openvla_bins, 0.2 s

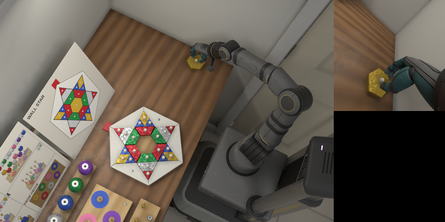R 128 -222 1622, -11 36 93, -70 -69 18, 25, tips 13 21 104, 20 58 105, 6 58 105. Base. Camera 1461, 11 -36 -93

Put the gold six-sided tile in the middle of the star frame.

126 130 136 128 130 129 51 128 132 128 128 124 128 128 124 128 128 128 128
